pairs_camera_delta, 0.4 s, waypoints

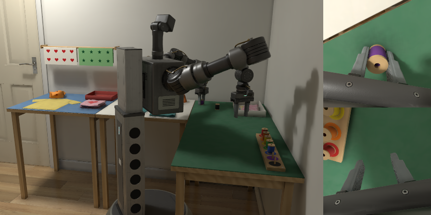R 410 38 1569, -1 97 24, -93 8 -36, 51. L 312 -37 2384, -1 97 25, 75 -16 64, 31. Base. Camera 1332, 1 -97 -25

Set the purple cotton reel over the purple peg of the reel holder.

R: position x=+1 y=+0 z=+0 | L: position x=+0 y=-24 z=-6 grip=-9 | base forward=+0 left=+0 turn_left=+0.0
